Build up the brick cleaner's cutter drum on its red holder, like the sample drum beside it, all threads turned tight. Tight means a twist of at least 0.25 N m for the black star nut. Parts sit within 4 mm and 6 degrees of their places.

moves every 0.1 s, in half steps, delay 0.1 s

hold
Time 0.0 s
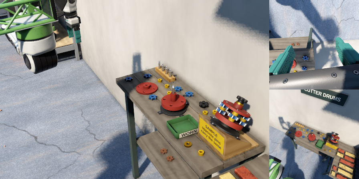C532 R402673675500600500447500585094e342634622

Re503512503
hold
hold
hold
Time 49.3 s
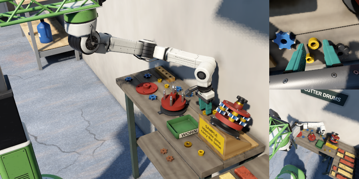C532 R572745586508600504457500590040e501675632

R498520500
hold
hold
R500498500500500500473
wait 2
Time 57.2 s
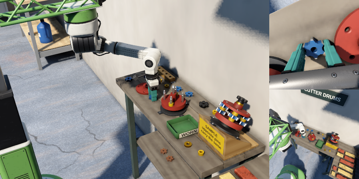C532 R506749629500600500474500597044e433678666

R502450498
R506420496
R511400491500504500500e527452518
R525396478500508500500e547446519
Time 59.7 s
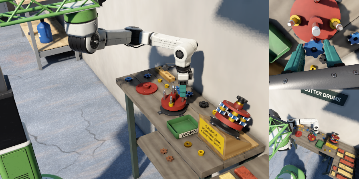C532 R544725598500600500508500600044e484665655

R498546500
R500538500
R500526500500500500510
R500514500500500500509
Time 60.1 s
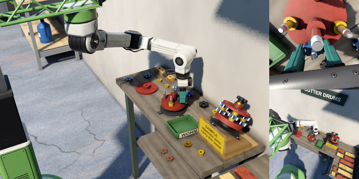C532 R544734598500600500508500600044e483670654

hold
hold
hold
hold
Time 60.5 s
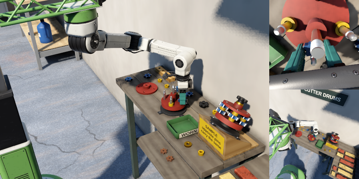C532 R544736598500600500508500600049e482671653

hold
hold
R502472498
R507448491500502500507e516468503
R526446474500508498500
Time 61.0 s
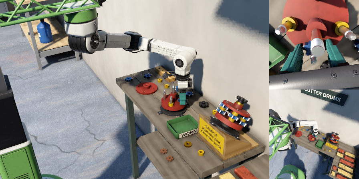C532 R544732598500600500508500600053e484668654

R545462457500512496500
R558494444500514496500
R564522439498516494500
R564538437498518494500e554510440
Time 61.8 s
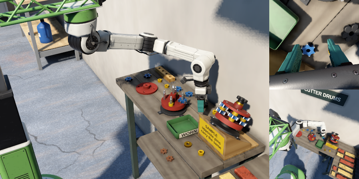C532 R567735576506600498528500596060e503668634

R530534472500508496500
R515522487
hold
hold
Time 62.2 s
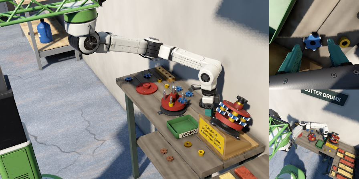C532 R574742569507600497535500594060e508670625

hold
R498512496
R496526496500502498500
R496530496
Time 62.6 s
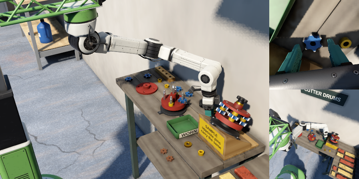C532 R574744569508600497535500594060e508671625

R500526500
R500516500
hold
hold
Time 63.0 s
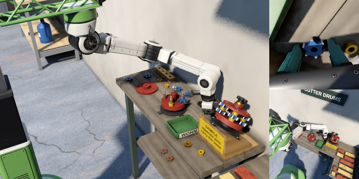C532 R573749569509600497535500594060e507674624

R500498500500500500473
hold
hold
hold
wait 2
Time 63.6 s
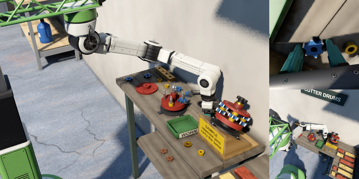C532 R573748569509600497535500594049e507674624

hold
hold
R500494500
R498468500
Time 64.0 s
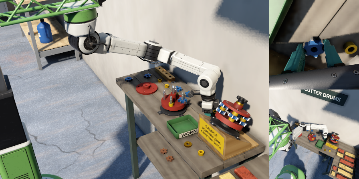C532 R573748569509600497535500594044e507674624

R494436504e504468522
R483412511500498500500e499458536
R470406522500496502500e489458547
R450414536500492502500e474464560
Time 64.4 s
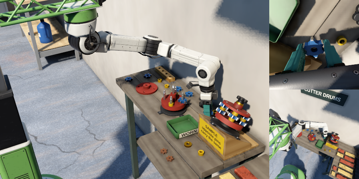C532 R571734571509600497534500594044e507668628

R435430547500490500500e459474569
R426444553500488500500e447482574
R420452556500488502500e441486570
R416454558500488502500e435486569
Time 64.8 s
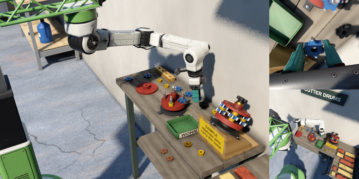C532 R557720581510600498527500596044e499662643

R418454558500486502500e432484565
R418456558500486502500e428486561
R418458558500488502500e424486558
R416466560500488500500e416488554
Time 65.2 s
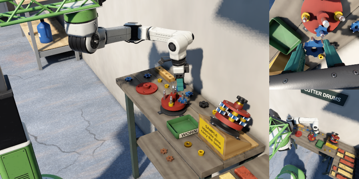C532 R539710593509600499518500598044e484659657

R418480558500488502500e411498548
R433516547498490502500e420516532
R454552531498492502500e435530519
R475566518500496500500
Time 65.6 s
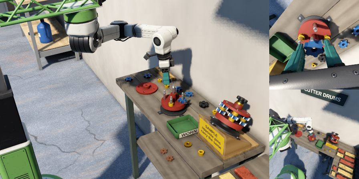C532 R524710604509600499510500599044e466659667

R490558507
R496534500
hold
R500500500
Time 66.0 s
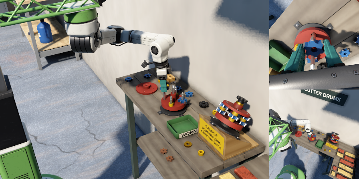C532 R521720606509600499509500600044e460665667

hold
R500500500
R498510500
R498522500500498500500
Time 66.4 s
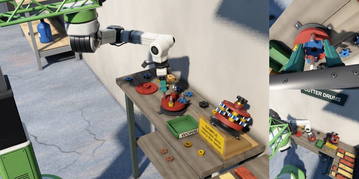C532 R521721606509600499509500600044e460666667

R500528500
R500532500
R500540500
R500546500
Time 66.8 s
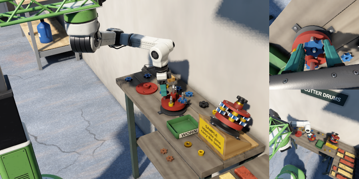C532 R521728606509600499508500600044e458669666

R500538500
R500526498500500500510
R500514500500500500509
R500504500
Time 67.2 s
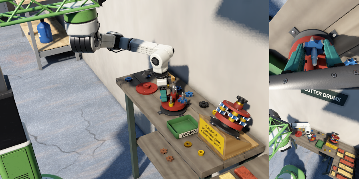C532 R521735606509600499508500600044e457674664

hold
hold
hold
hold
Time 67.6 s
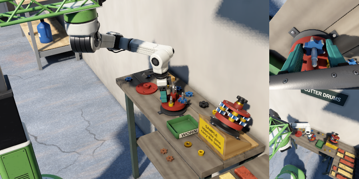C532 R521735606509600499508500600053e457674664

hold
R500470500e509478507
R500440502
R501420510
R504416522500498502487
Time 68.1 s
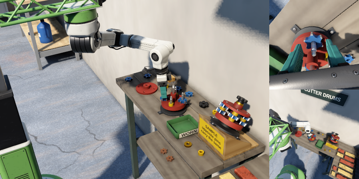C532 R521727606509600499508500600053e458670666

R507436548500496504500
R509470572500492504500
R510508584500492504500e461490513
R512538583500492504500e466502506
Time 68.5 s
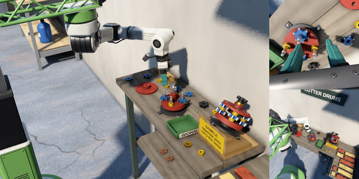C532 R523716618507600499504500600053e455662669

R512550583500490504500e468510504
R510552584500490504500
R510550584500492504500
R512550583502492504500
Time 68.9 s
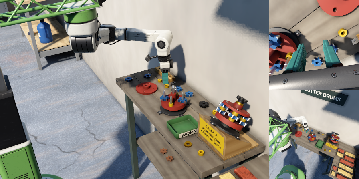C532 R525727636503600499497501600040e449664670

R512550583502492504500
R512550577500492502500
R506546562500494502500e502510496
R505538540500496502500
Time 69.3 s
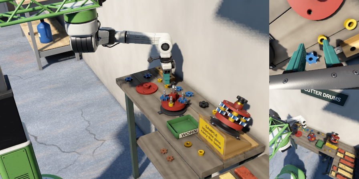C532 R528738654500600499492501600040e447668669

R503522518
hold
R500500500
hold
R500502500
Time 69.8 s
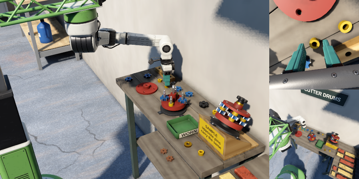C532 R528742657500600499490500600040e448669668

R500512500
R500524502
R500528500
R500526500502498498500
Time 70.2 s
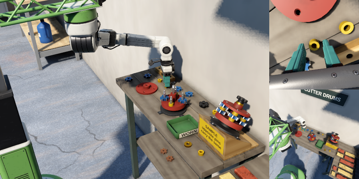C532 R528746658500600500490500600040e448672667

R500516500
R500504500500500500500
hold
R500498500500500500473
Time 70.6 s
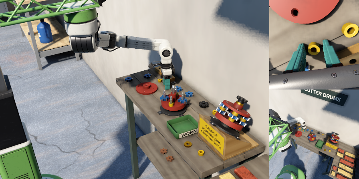C532 R529749658500600500490500599040e448673667

hold
hold
hold
hold
hold
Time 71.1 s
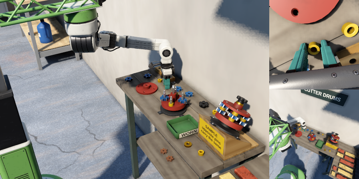C532 R529749658500600500490500599028e448673667

hold
hold
R500496496
R496476478
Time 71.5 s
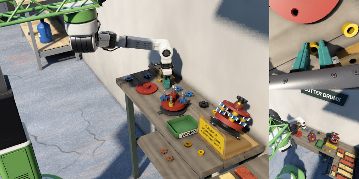C532 R529749658500600500490500599023e448673667

R493454458
R491444432e503476510
R488442415
R487442405
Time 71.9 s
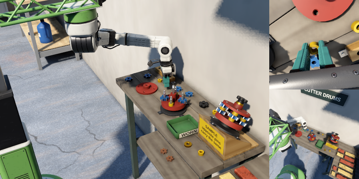C532 R527739647501600500490500599023e448670668

R487442403
R487442405
R485442407e538484495
R487444405e548482493
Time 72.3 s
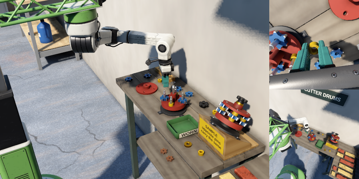C532 R524727626501600500490500599023e452667668

R487452407
R489480425
R492504446
R496510472
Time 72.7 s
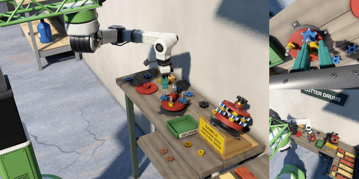C532 R521719608500600500490500599023e462665666

R499504492
hold
hold
R500510500
R500520500
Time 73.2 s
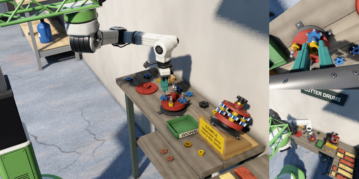C532 R521721606500600500490500599023e463667665

R500524500
R500526500
R500532500
R500534500
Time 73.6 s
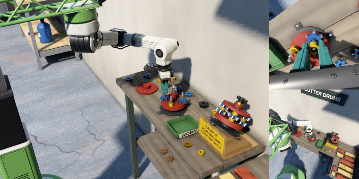C532 R521726606500600500490500599023e463670664

R500528500
R498520500500500500510
R498510500
hold
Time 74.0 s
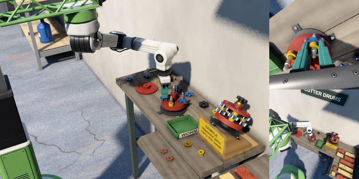C532 R521732606500600500490500599023e461673663

hold
hold
hold
R500468500e507478508
R500436502e513462511
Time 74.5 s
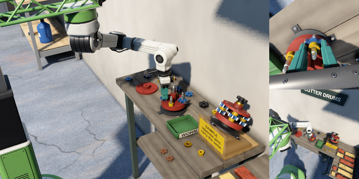C532 R521732606500600500490500599033e461673663

R501414512e507452516
R500410528500500502507
R498436556
R498476580500500500500
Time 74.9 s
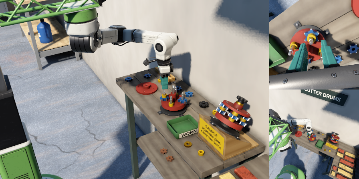C532 R521716609500600500490500599033e462663667

R497512592
R497534594
R497546594e445506510
R497548594e452504507
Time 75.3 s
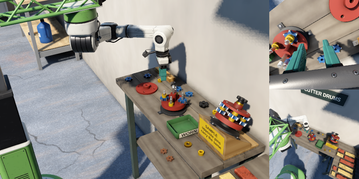C532 R521716628500600500490500599040e450662670

R497546594
R497546592
R497546592
R497546594
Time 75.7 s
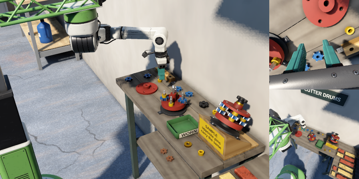C532 R520727648500600500490500599040e441664671

R497546594e488506499
R496546588
R497544570
R499538548
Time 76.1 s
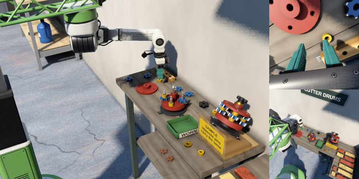C532 R519737669500600500490500599040e438666671

R500522524
hold
hold
hold
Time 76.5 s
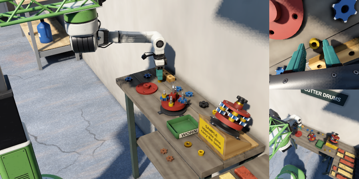C532 R519742675500600500490500599040e438669670

hold
hold
R502512500
R504526502
R502532500
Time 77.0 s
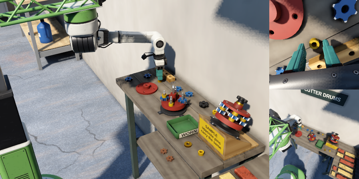C532 R519743675500600500490500599040e438669670

R500526500
R500516500
hold
hold
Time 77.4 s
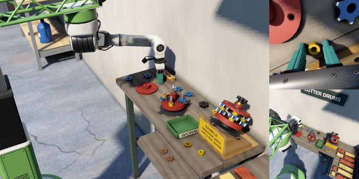C532 R520749675500600500490500599040e439672668

R500498498500500500473
hold
hold
hold
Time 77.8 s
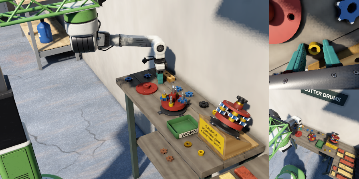C532 R520749675500600500490500599040e439672668

hold
hold
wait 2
R502496498
R511480483
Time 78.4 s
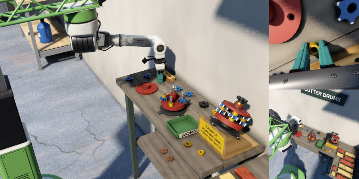C532 R520749675500600500490500599024e439672668

R524462464e517480507
R536458443e532476506
R547462426
R552464418
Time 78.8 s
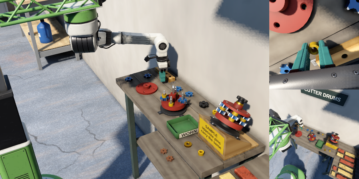C532 R524743668500600500490500599024e443669669

R550464416
R546462417
R542462413e557486490
R536462409e555484488
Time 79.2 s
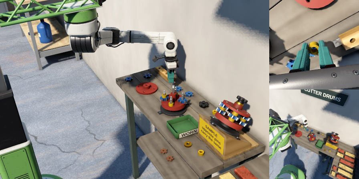C532 R536734648500600500490500599024e458667667

R530462408e553490484
R522464408e551492482
R517464407e551490482
R511462403e551490480
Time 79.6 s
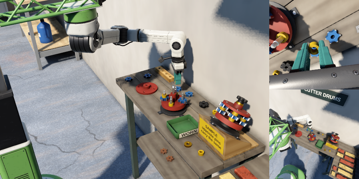C532 R542727630500600500490500599024e467665664

R505464401e550494476
R503468404e552494472
R503474408e552496470
R503496428e540504473
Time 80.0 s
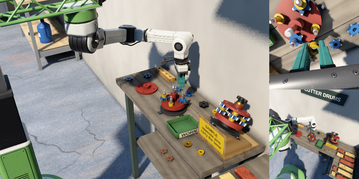C532 R544719609500600500490500599024e478663659

R501516452
R500516478
R499506492
hold
